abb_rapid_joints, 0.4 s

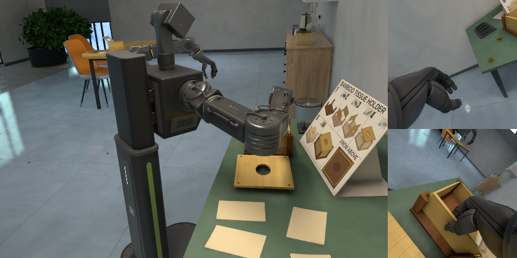R joints 125 99 -124 139 100 -59 -21, 334 -255 91, -1 1 -100, 50 87 0, 1, tips 14 31 105, 18 46 106, 4 44 104, -11 40 103, -23 41 92. L joints -25 99 42 121 96 -64 16, 448 308 206, 0 -1 -100, -92 39 0, 20, tips 12 -23 104, 18 -55 106, 3 -56 106, -11 -56 102, -23 -58 92. Torso joints 595. Base. Camera -497 -1117 592, 47 80 -37, 85 -52 -6
T_ROB_R: MoveAbsJ [124.9,98.9,-124.3,139.1,100.1,-59.2,-21.3], vmax, fine, tool0;
T_ROB_R: g_MoveTo 1.5;
T_ROB_R: Set_thumb [13.6,31.3,105.4];
T_ROB_R: Set_index [18.4,46.3,106.4];
T_ROB_R: Set_middle [3.5,44.4,104.2];
T_ROB_R: Set_ring [-11.3,39.7,102.5];
T_ROB_R: Set_little [-22.7,40.6,92.1];
T_ROB_L: MoveAbsJ [-25.5,98.9,42.1,121.1,96.0,-63.5,16.2], vmax, fine, tool0;
T_ROB_L: g_MoveTo 20.1;
T_ROB_L: Set_thumb [12.2,-22.8,104.3];
T_ROB_L: Set_index [17.8,-55.4,105.6];
T_ROB_L: Set_middle [3.1,-55.6,105.6];
T_ROB_L: Set_ring [-10.7,-55.9,101.9];
T_ROB_L: Set_little [-23.3,-57.8,92.1];
Set_torso [595.3];
Set_base [0.0,0.0,0.0];

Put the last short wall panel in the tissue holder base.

T_ROB_R: MoveAbsJ [121.3,98.7,-127.1,138.7,96.3,-54.6,-22.7], vmax, fine, tool0;
T_ROB_R: g_MoveTo 0.0;
T_ROB_R: Set_thumb [13.7,35.2,104.5];
T_ROB_R: Set_index [18.4,43.3,105.4];
T_ROB_R: Set_middle [3.5,44.4,105.2];
T_ROB_R: Set_ring [-10.3,38.6,101.5];
T_ROB_R: Set_little [-22.6,40.5,92.1];
T_ROB_L: Set_thumb [12.4,-23.2,105.1];
T_ROB_L: Set_index [17.8,-55.2,105.5];
T_ROB_L: Set_middle [3.1,-55.6,105.9];
T_ROB_L: Set_little [-23.2,-58.0,92.1];
Set_base [0.1,-0.2,0.0];
